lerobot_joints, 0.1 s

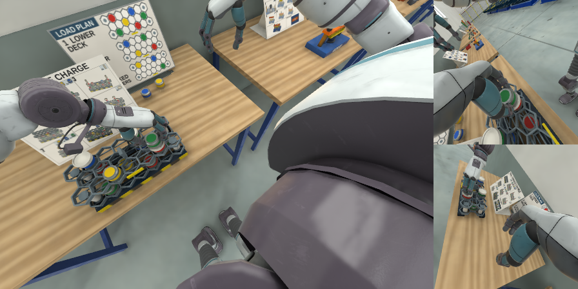R joints 29 74 0 119 99 -78 -24, 520 -389 325, 0 -1 -100, 56 83 -1, 67, tips 22 14 153, 34 101 155, 9 102 155. L joints 105 44 -107 126 98 -42 -24, 441 -14 187, 0 0 -100, 17 99 0, 41, tips 21 -27 153, 34 -89 155, 9 -88 155. Torso joints 544. Base. Head -38 64. Camera 109 -38 651, 34 -27 -90, -62 -79 0
{"right_j1.pos": 29.0, "right_j2.pos": 73.5, "right_j3.pos": -0.4, "right_j4.pos": 118.9, "right_j5.pos": 98.5, "right_j6.pos": -78.4, "right_j7.pos": -24.2, "right_grip.pos": 56, "right_thumb_x.pos": 21.5, "right_thumb_y.pos": 14.4, "right_thumb_z.pos": 153.1, "right_index_x.pos": 34.1, "right_index_y.pos": 101.3, "right_index_z.pos": 154.9, "right_middle_x.pos": 9.1, "right_middle_y.pos": 101.7, "right_middle_z.pos": 154.7, "left_j1.pos": 105.4, "left_j2.pos": 43.6, "left_j3.pos": -107.0, "left_j4.pos": 126.3, "left_j5.pos": 97.6, "left_j6.pos": -42.1, "left_j7.pos": -24.5, "left_grip.pos": 35, "left_thumb_x.pos": 21.4, "left_thumb_y.pos": -26.5, "left_thumb_z.pos": 153.0, "left_index_x.pos": 33.7, "left_index_y.pos": -88.6, "left_index_z.pos": 154.6, "left_middle_x.pos": 8.8, "left_middle_y.pos": -88.1, "left_middle_z.pos": 154.8, "t1.pos": 544.0, "forward.pos": 0.0, "left.pos": 0.0, "turn_left.pos": 0.0, "pan.pos": -38.2, "tilt.pos": 64.3}

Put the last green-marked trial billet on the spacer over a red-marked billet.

{"right_j1.pos": 29.0, "right_j2.pos": 73.5, "right_j3.pos": -0.4, "right_j4.pos": 118.9, "right_j5.pos": 98.5, "right_j6.pos": -78.4, "right_j7.pos": -24.2, "right_grip.pos": 56, "right_thumb_x.pos": 21.5, "right_thumb_y.pos": 14.1, "right_thumb_z.pos": 153.2, "right_index_x.pos": 34.1, "right_index_y.pos": 101.6, "right_index_z.pos": 154.9, "right_middle_x.pos": 9.1, "right_middle_y.pos": 101.4, "right_middle_z.pos": 154.7, "left_j1.pos": 105.3, "left_j2.pos": 43.7, "left_j3.pos": -107.0, "left_j4.pos": 126.3, "left_j5.pos": 97.4, "left_j6.pos": -42.1, "left_j7.pos": -24.5, "left_grip.pos": 35, "left_thumb_x.pos": 21.9, "left_thumb_y.pos": -25.8, "left_thumb_z.pos": 153.1, "left_index_x.pos": 33.6, "left_index_y.pos": -89.6, "left_index_z.pos": 154.6, "left_middle_x.pos": 8.7, "left_middle_y.pos": -88.6, "left_middle_z.pos": 154.3, "t1.pos": 544.0, "forward.pos": 0.0, "left.pos": -0.1, "turn_left.pos": 0.0, "pan.pos": -38.2, "tilt.pos": 64.3}
